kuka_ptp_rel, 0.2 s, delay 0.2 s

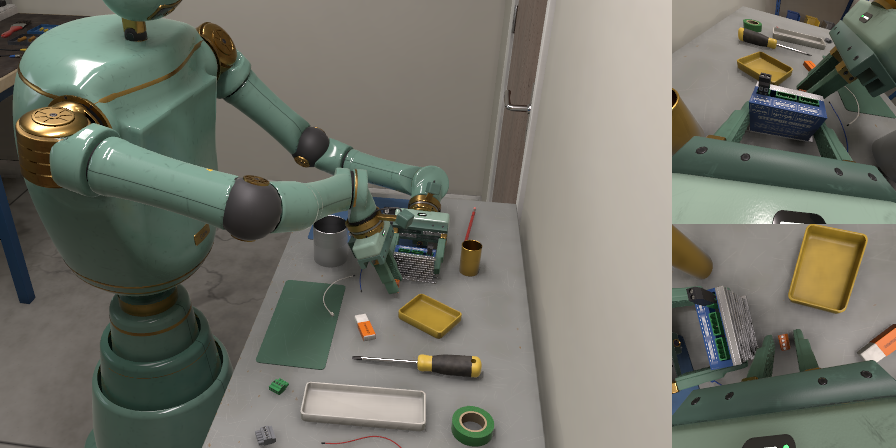R joints 88 2 -107 81 79 -80 -71, 531 46 23, 42 3 -90, 7 -100 0, 28. L joints 42 21 -25 62 -109 90 -112, 557 113 26, 8 -92 -38, -100 -9 0, 80. Torso joints 327. Base. Camera 761 -1002 801, -27 81 -52, 95 31 0

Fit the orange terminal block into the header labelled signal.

R: PTP_REL {A1 2.00, A2 0.41, A3 1.02, A4 1.62, A5 2.40, A6 -1.89, A7 0.57}
L: GRIP(69.4)
